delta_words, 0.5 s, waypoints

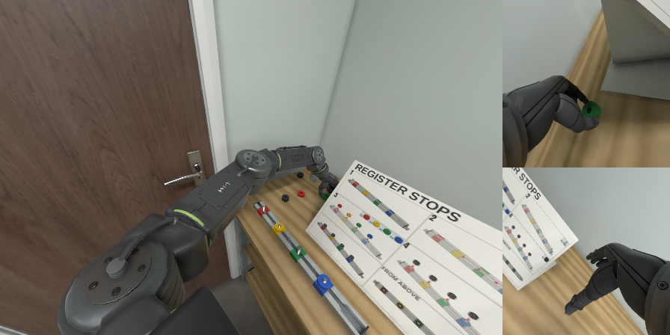R 479 236 -31, 0 100 0, 71 0 70, 81, tips 13 -10 103, 18 89 104, 3 90 105, -11 90 102, -24 88 86. L 313 494 505, 0 100 0, -99 0 15, 16, tips 13 -18 104, 12 -58 105, 6 -36 57, -8 -34 51, -18 -33 46. Base. Camera 548, 0 57 82, 100 0 0

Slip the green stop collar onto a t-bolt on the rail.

R right 0 tipaway 0 L left 85 up 58 near 42 cw 5 close 15t501488498i502511497m500500497r500500497l500500498
